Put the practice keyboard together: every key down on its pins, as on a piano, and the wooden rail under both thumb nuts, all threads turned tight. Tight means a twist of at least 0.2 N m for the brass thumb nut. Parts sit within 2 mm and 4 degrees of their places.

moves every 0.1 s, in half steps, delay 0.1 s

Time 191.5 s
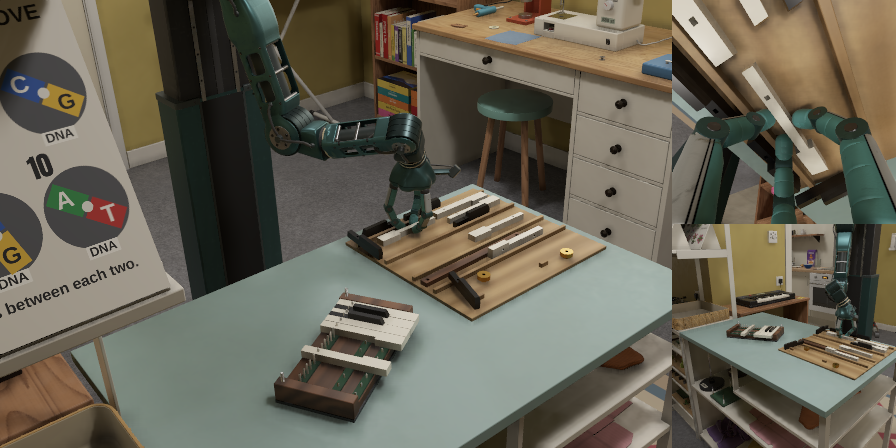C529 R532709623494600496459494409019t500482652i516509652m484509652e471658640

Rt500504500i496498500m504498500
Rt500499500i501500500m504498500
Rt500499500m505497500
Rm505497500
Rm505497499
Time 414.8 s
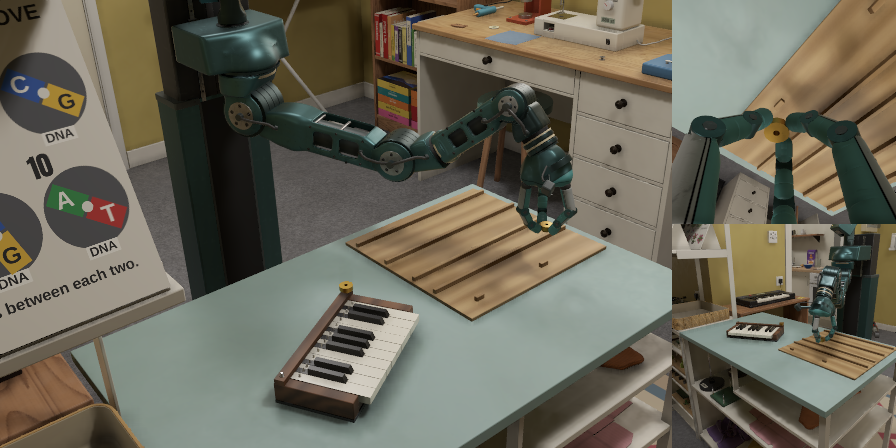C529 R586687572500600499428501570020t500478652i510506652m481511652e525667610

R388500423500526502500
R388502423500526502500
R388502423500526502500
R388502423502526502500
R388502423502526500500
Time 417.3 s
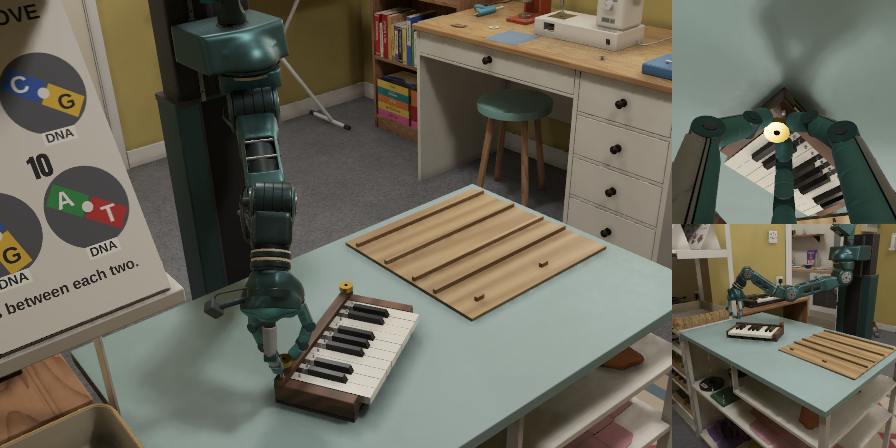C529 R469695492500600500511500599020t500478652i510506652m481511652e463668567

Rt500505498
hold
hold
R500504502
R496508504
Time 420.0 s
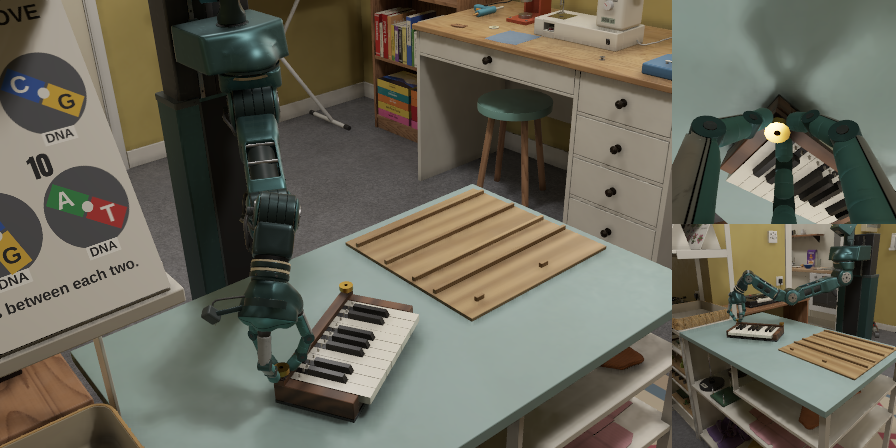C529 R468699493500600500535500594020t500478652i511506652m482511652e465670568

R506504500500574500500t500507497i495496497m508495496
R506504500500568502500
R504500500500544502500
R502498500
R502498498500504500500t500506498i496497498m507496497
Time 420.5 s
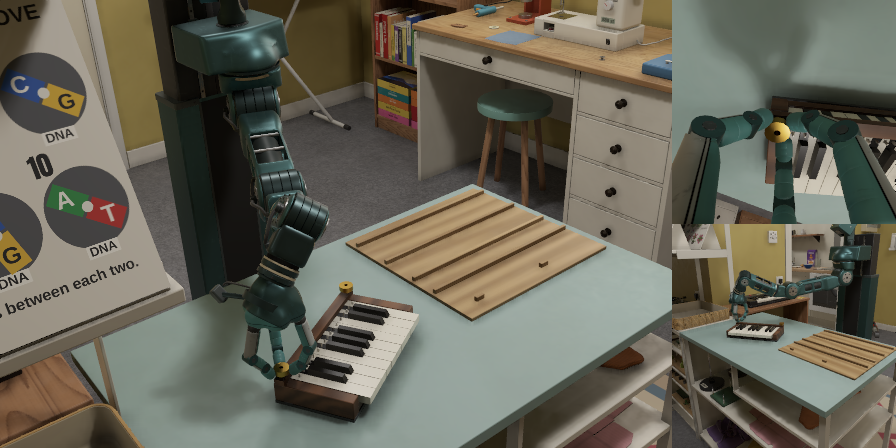C529 R469699494500600500576500565019t500478652i510506652m482510652e469661567

Rt500505498i497498498m506497497
Ri496497498m507497497
Rt500507498i495496498m507496497
Rt500505498i496497498m506497497
R501496492t500502499i499499499m502499499
R501494488500496500500t500499500i501500500m499500500
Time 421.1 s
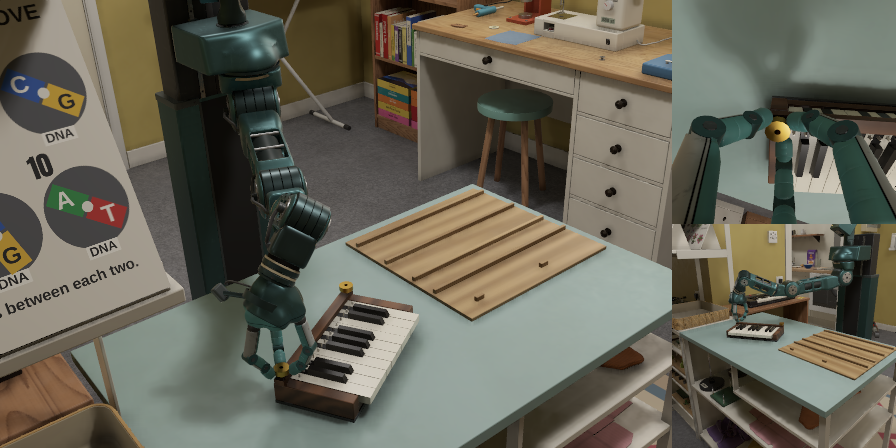C529 R469699493500600500577500564020t500478652i511506652m482510652e469659567

R501494488500470500500t500498500i501500499m499501500
R500498494500442500500t500497500i499499498m498501500
R502500498500434500500t500497500i498499498m497502500
R506502498498458500500i498499498
R512502501t500501500m499500500
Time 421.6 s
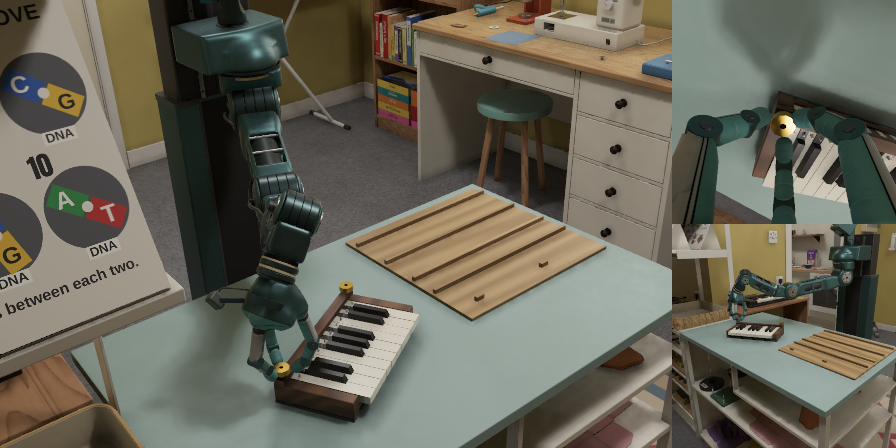C529 R470697492499600500550500587029t500475652i517510653m480512652e467665567

R513502509500498498500t500501500i497498498
R509502519i495497497
R494504526
R482506525t500504499i498499499
R471506514t500507498i501500501
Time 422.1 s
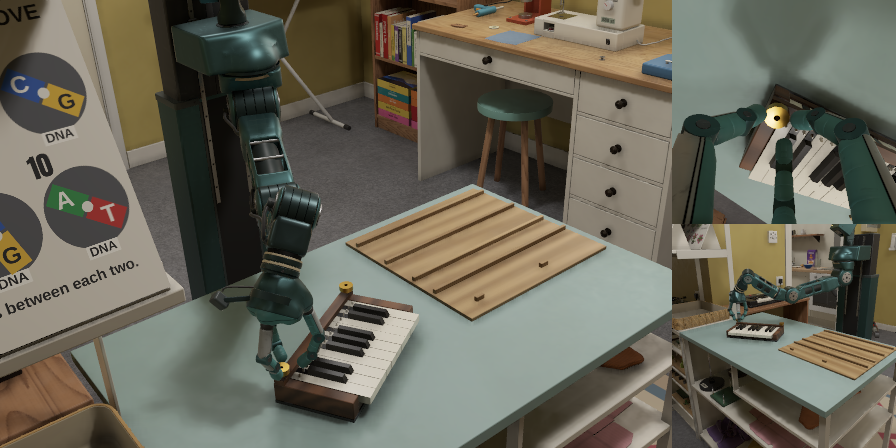C529 R470697495500600499547501588030t500469654i513508651m479512652e467671569

R470506500t500509497
R475504482t500508497
R484502469t500501500i504502501
R493502461t500498501
R501504462i503502500m506496498
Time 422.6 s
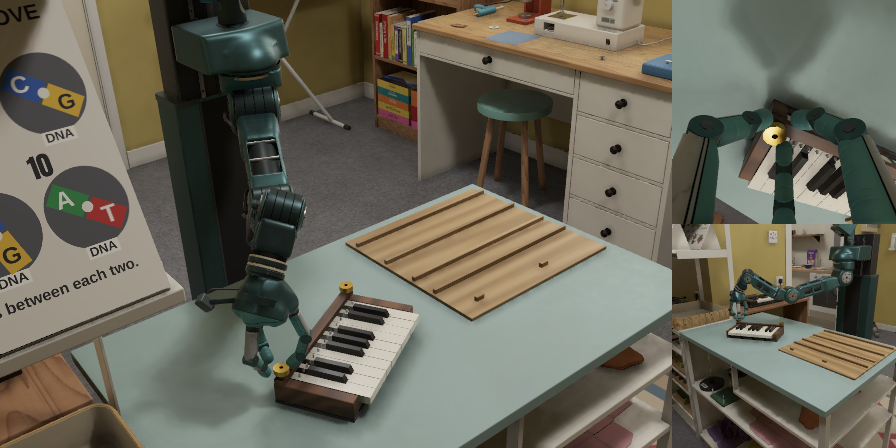C529 R466697492501600500547499588031t500478651i516509652m473516653e464665567

R512504471m509495498
R525502484m508495498
R534500499i501501500m503498499
R539500511m499500500
R540502523
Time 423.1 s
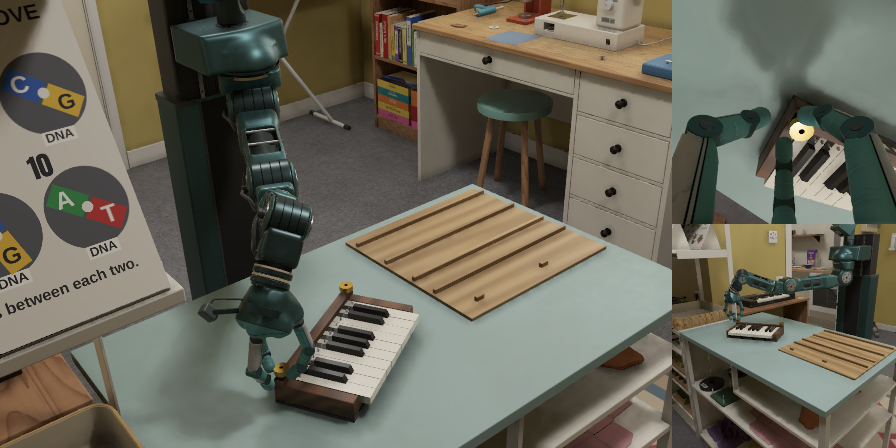C529 R469697487500600500548500588032t500476652i525514654m481511651e467657566

R532504528i491495497m498501501
R514504533i489493496
R491504533i491495496
R474502528t500499500i501500499
R462504521i504502501
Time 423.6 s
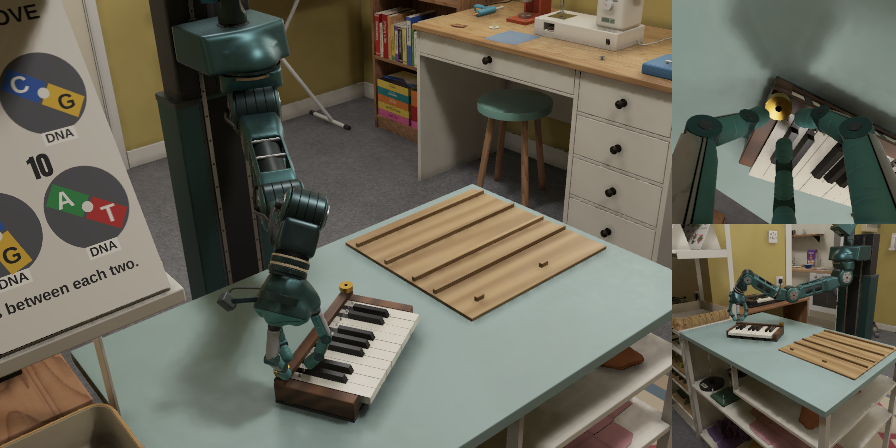C529 R474697494501600498547501588031t500471653i516509651m479512652e468670569

R457508513t500507499
R464512497t500507498
R473510480t500505499
R486502469t500501500i501501500m499500500
R493500463t500499500
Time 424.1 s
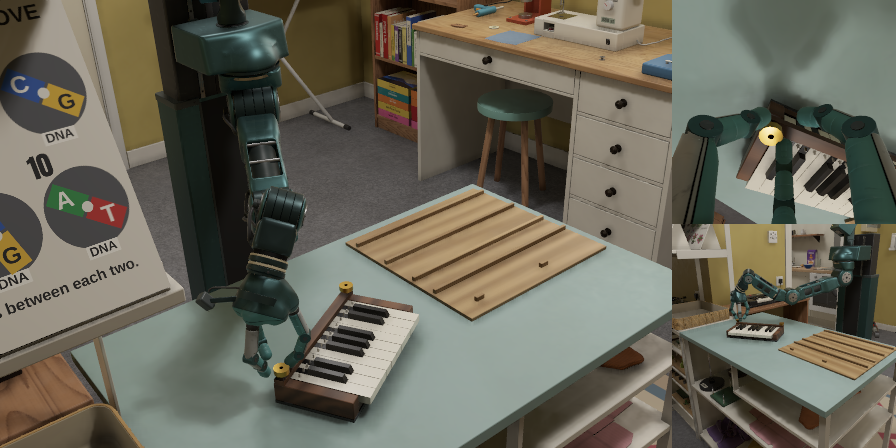C529 R466698494501600501547499588034t500477652i521512652m475515654e464668567

R503502462t500498501m506497498
R514502469m508495497
R525500484m508495497
R534498499m503498499
R537500509m499500501
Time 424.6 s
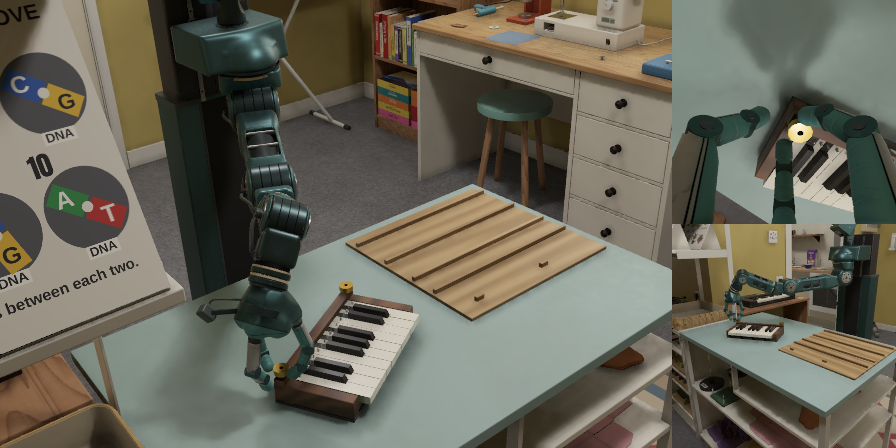C529 R468698487500600501548499588033t500475653i523513652m480511651e466656566

R537502521
R528504528i492496499m498501501
R510506533i491495498
R491504533
R476502528i499500500
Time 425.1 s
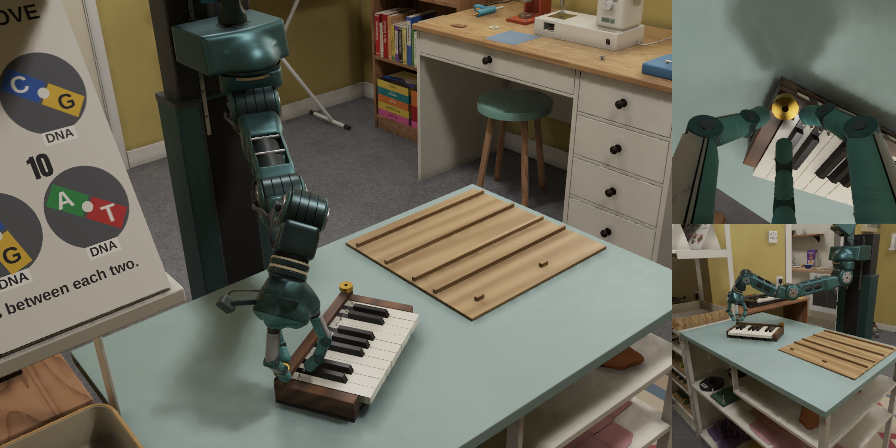C529 R474697493500600499547500588033t500474653i521512652m479512652e469668568

R464504521i501501500
R459508513t500507498
R464508499t500509497
R473506480t500507497
R486502469t500501499
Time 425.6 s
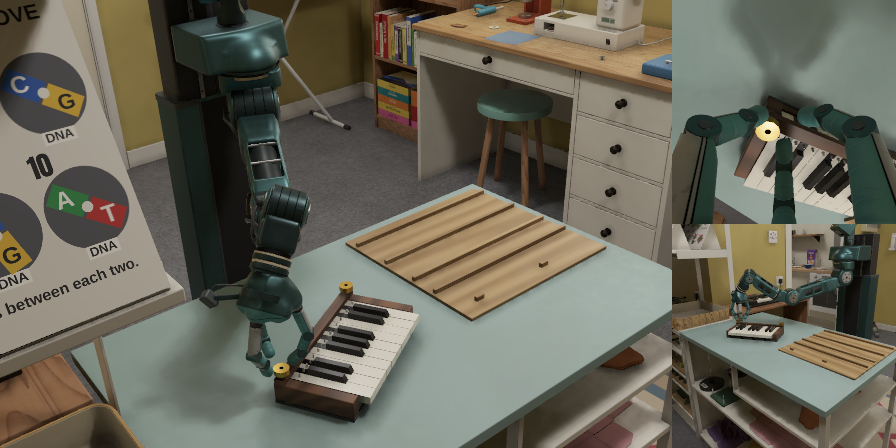C529 R466698495500600500547500588033t500476652i521512652m478513653e464670568

R495502461t500498500
R503502462t500498501m506497498
R514502471m508496497
R525500484m507496498
R534500497m503498499
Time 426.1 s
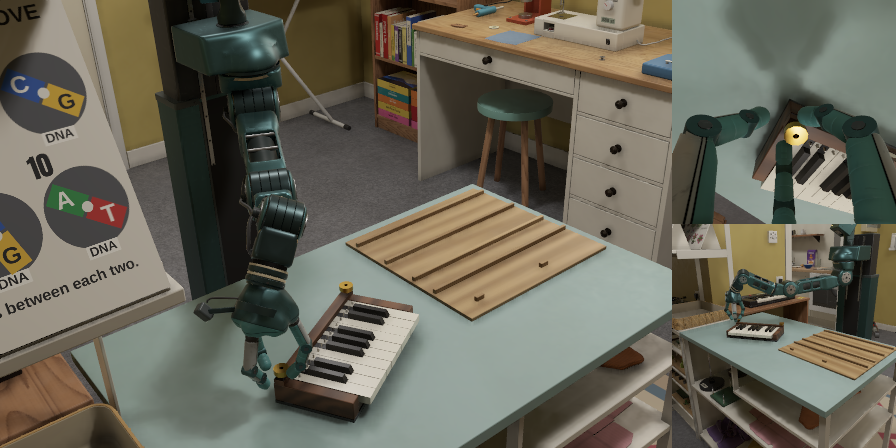C529 R467698488500600501547499588033t500475652i521512652m478513652e466657566

R537500509m500500501
R537504521m498501501
R528506530i493496498
R512506533i492495498
R491504533
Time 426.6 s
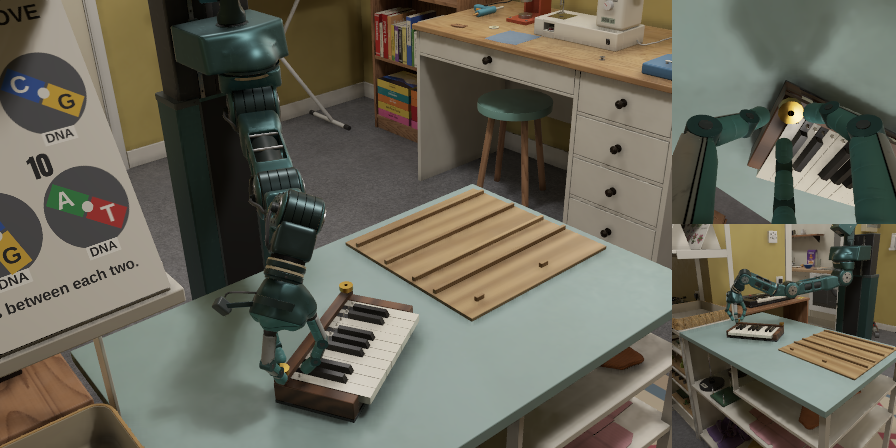C529 R474697492500600500547500588034t500475652i523513652m479512653e469666568

R476502528i499500500
R462504521
R459510511i502501501
R462512493t500503500
R472510478
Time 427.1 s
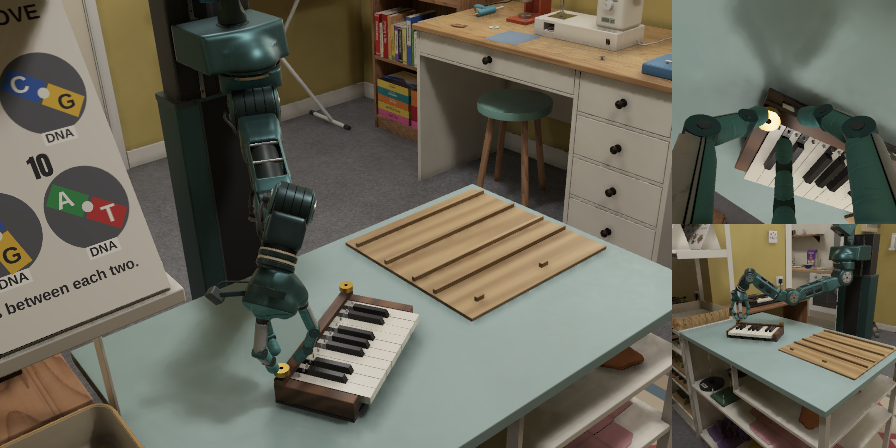C529 R467697496500600499547501588033t500475652i521512652m478512653e465672569

R484502469
R495500465t500499500
R503502464m507496498
R514502469m509495497
R527502482m508495497
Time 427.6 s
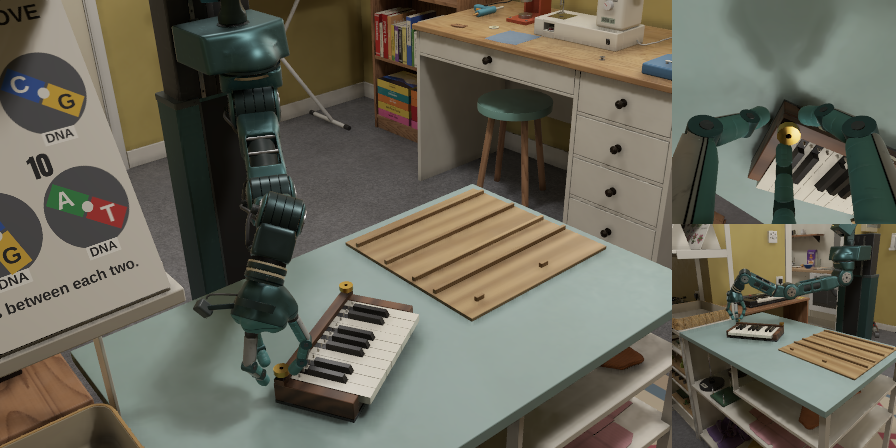C529 R466698488500600501547499588036t500475652i522513653m475514653e465659566

R536498499m503498499
R537500511m499500500
R535504521i496498498m498501501
R526506528i493496498m498501501
R510506533i491495497
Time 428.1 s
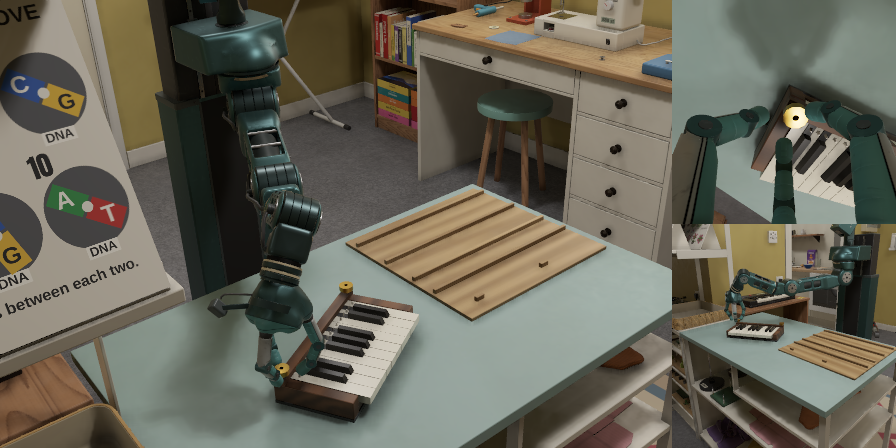C529 R473697490500600500548500588037t500475652i526515654m479512652e469663567

R491504533
R476502528i499500500
R464504521
R459508511t500507499i502501501
R468510496t500507499
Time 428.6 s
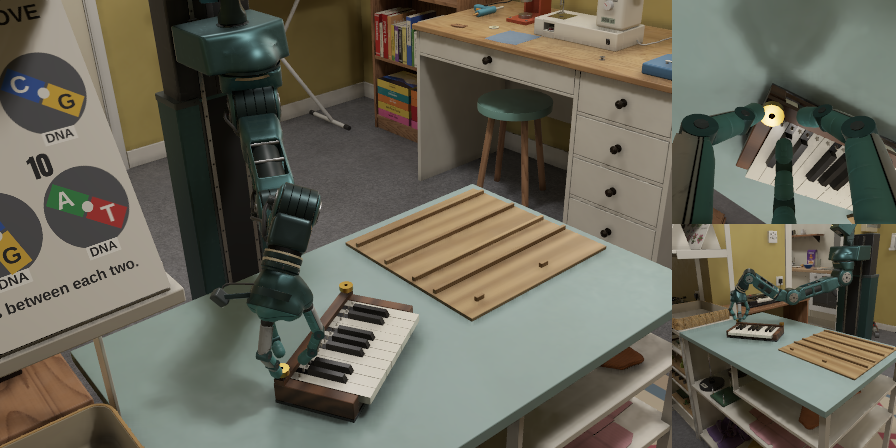C529 R469697496500600499547501588035t500472653i521512652m479512653e466672569

R486508479
R504502472t500500499
R514500481t500498500
R517502491
R512502497
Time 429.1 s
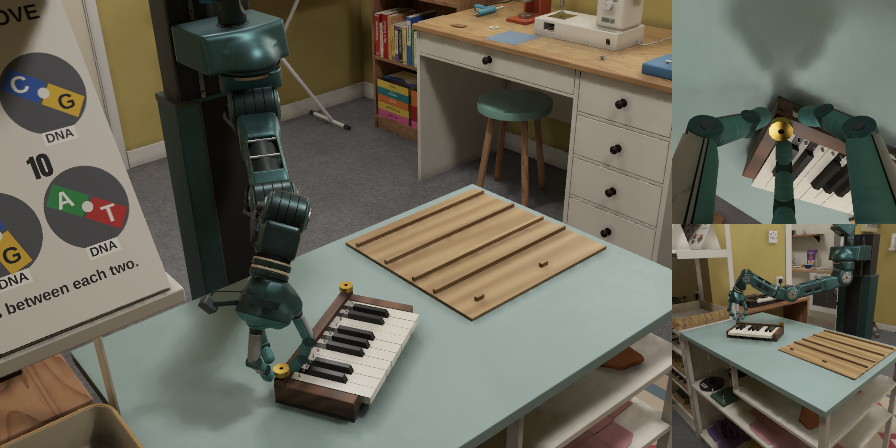C529 R468698492500600500548500588034t500475652i522512652m477513653e466666567

hold
hold
hold
R508506501
R514508503500498502500
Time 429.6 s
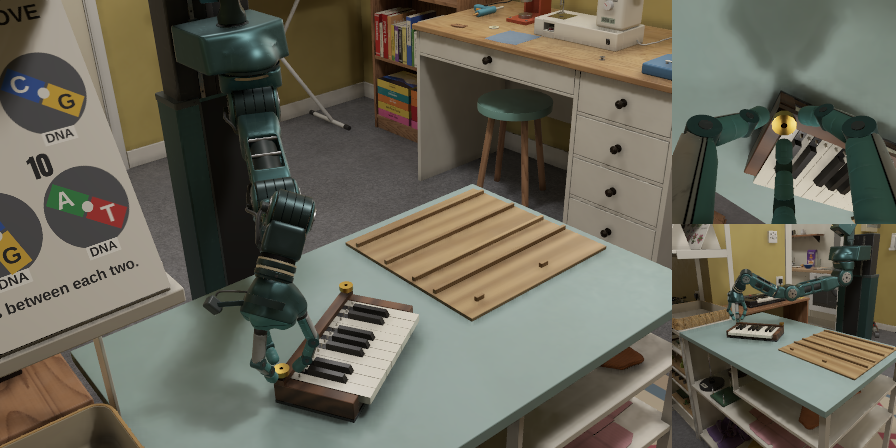C529 R470698492500600500548500588034t500475652i522512652m478513653e467666567

R515508511
R509504519
R496502524
R482504525
R471504516t500507498
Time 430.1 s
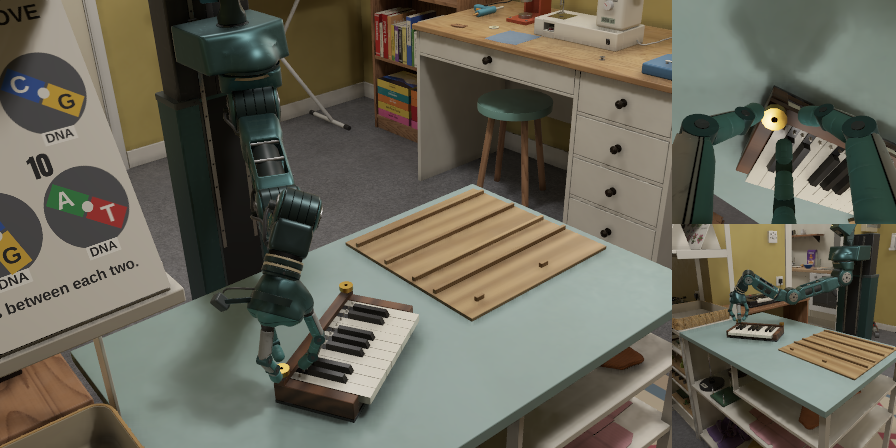C529 R470698495499600499547501588038t500468654i522512652m478513653e467672569

R470502502t500509498
R473500482t500508498
R482502471t500502500
R493502463t500499500
R501502462t500498500m505497498
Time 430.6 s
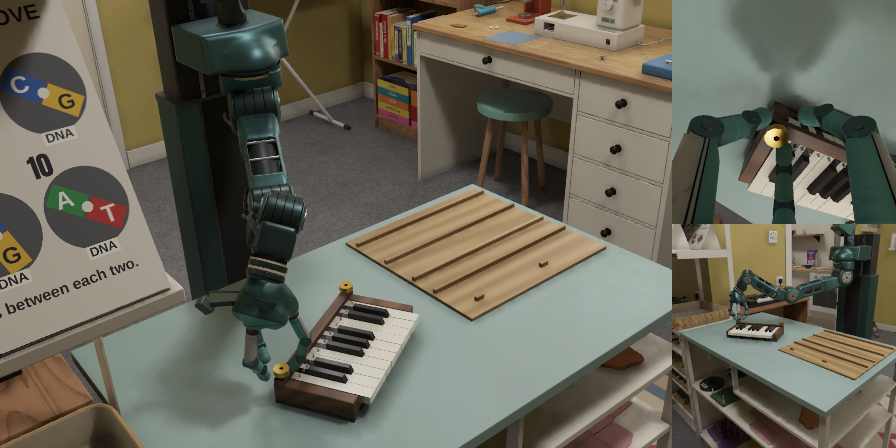C529 R466698492500600501546500589037t500477652i522512652m472516654e464666567

R512502469t500498500m508495497
R524500480498502500500m508495497
R535500495m504498499
R536500507m500500501
R537502521m498501501
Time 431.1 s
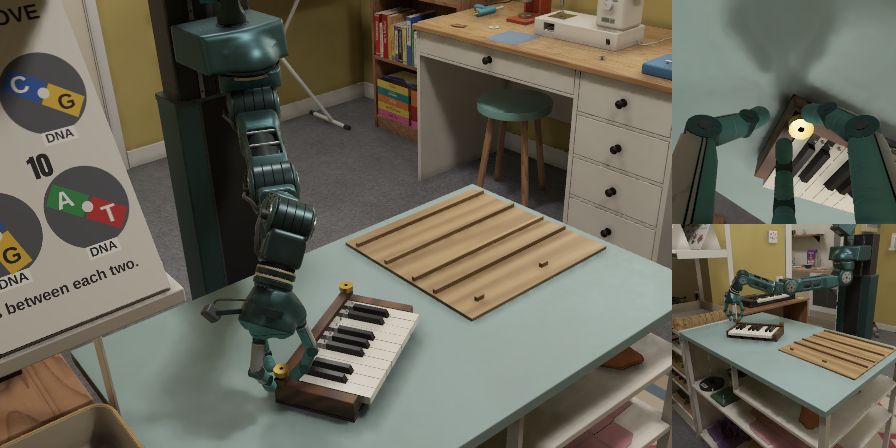C529 R470698488499600500547500588037t500475652i528516654m480512652e467658566

R530504528i493496497
R514504533i491495497
R495504534i493496498
R478502528i499499500
R466504523i501501501
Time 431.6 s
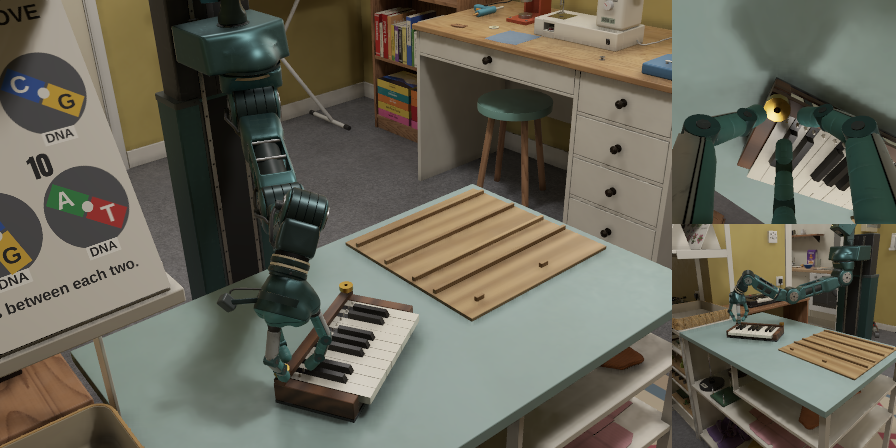C529 R473698494500600498547502588037t500468654i520511652m478513653e469671569

R457504515t500508498
R464504501t500510498
R473502484t500509498
R484502471t500501500
R493502463
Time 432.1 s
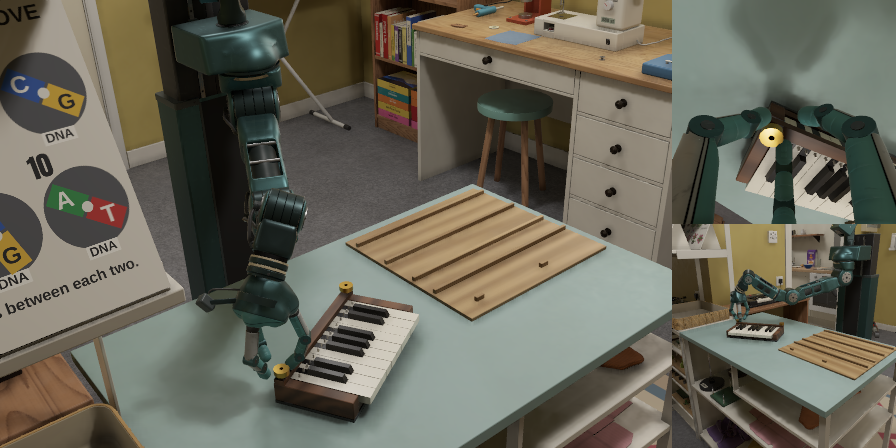C529 R466698493500600500547500588035t500477652i521512653m474515654e464669568

R501502462t500497501m505497499
R512502469t500498500m508496498
R524500480t500499500m508495497
R533500495m504498499
R536502507m500500499
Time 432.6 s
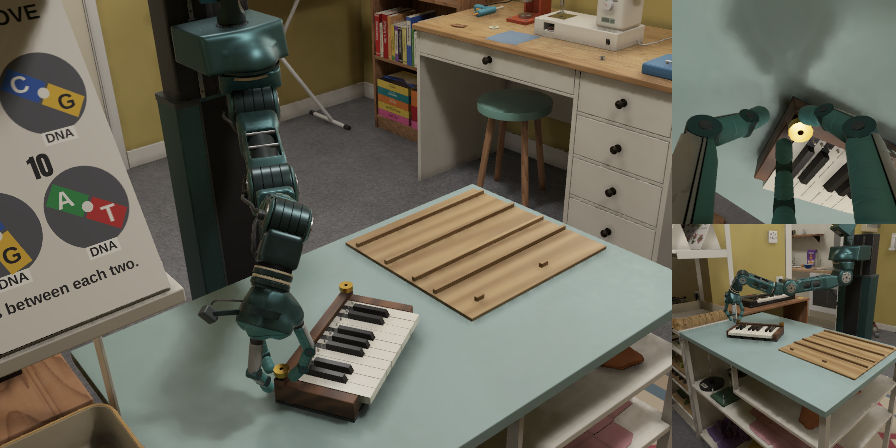C529 R469698487499600500547500588035t500475652i525514654m480512652e466657566

R537504521m498501501
R532504529i493496498
R516504533i491495497
R495502536i493496497
R478502528i499499499
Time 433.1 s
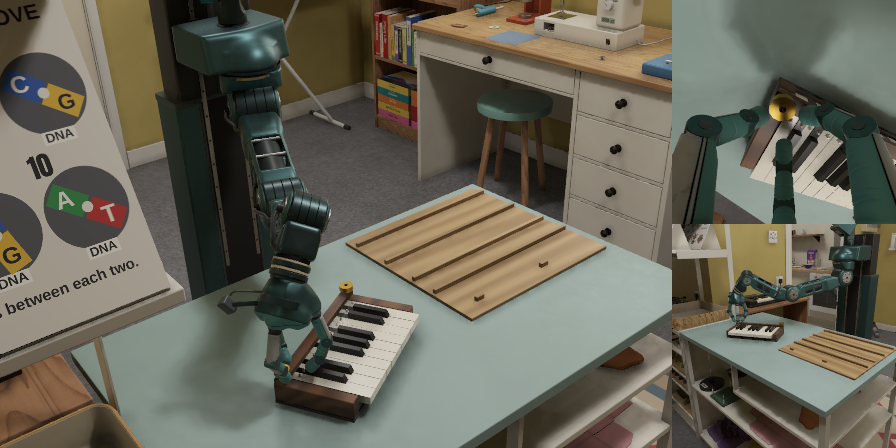C529 R474698494500600499547501588035t500472653i520512652m478513653e469669569

R464504523i501501501
R459504513t500508498
R464504501t500510497i502501501
R473502484t500509497
R482502471t500502500
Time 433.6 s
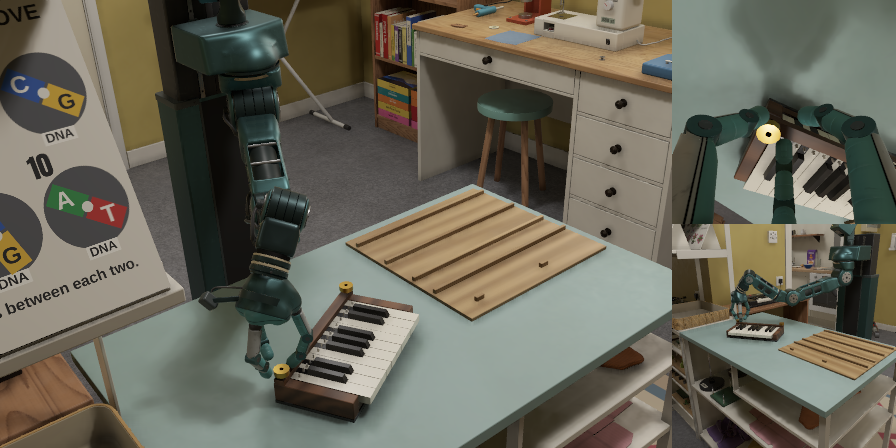C529 R466698495500600500547500588034t500476652i522513653m477513653e465671568

R495502463t500499501
R501502462t500497501m505497498
R512502469m508495497
R524500480m508495497
R535500495
